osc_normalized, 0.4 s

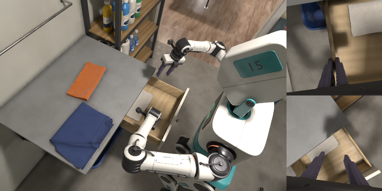R 477 -200 282, 19 7 -98, -62 -77 -18, 60. L 397 116 87, 9 1 -100, 8 -100 0, 9. Base. Camera 262 584 1201, 21 -52 -83, -84 -53 12

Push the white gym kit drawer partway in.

[0.000, 0.000, 0.000, 0.000, 0.000, 0.000, 0.06, 0.172, 0.011, 0.000, 0.000, 0.000, 0.000, 0.99, 0.000, 0.000, 0.000]
